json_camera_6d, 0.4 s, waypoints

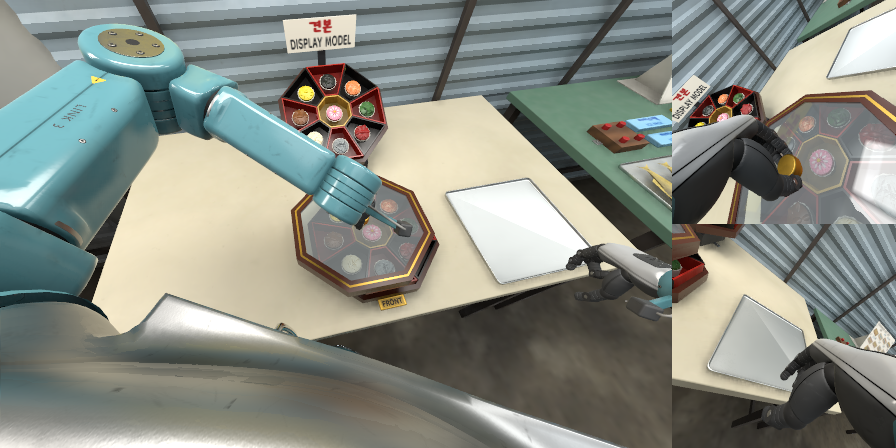R 473 109 457, 0 53 85, 24 -82 52, 29, tips 15 16 125, 15 77 126, 7 44 74. L 56 -16 512, -1 54 84, -28 80 -52, 25, tips 15 -26 124, 21 -67 126, 4 -65 125. Base. Head 17 57. Camera 528, 0 -54 -84
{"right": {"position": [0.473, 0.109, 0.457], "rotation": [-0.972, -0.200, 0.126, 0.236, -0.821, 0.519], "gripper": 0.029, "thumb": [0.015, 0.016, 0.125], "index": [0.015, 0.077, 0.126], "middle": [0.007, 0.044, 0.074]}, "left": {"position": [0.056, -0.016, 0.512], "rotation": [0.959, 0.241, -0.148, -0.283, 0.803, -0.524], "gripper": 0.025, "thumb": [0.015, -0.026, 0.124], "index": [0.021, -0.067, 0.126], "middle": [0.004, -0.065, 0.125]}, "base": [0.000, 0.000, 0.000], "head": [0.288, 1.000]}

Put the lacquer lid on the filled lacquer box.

{"right": {"position": [0.473, 0.109, 0.457], "rotation": [-0.971, -0.203, 0.129, 0.241, -0.820, 0.519], "gripper": 0.028, "thumb": [0.015, 0.016, 0.125], "index": [0.015, 0.077, 0.126], "middle": [0.007, 0.044, 0.073]}, "left": {"position": [0.088, -0.019, 0.512], "rotation": [0.958, 0.242, -0.151, -0.286, 0.805, -0.521], "gripper": 0.011, "thumb": [0.018, -0.051, 0.116], "index": [0.021, -0.050, 0.120], "middle": [0.004, -0.058, 0.122]}, "base": [0.000, 0.000, 0.000], "head": [0.283, 1.000]}
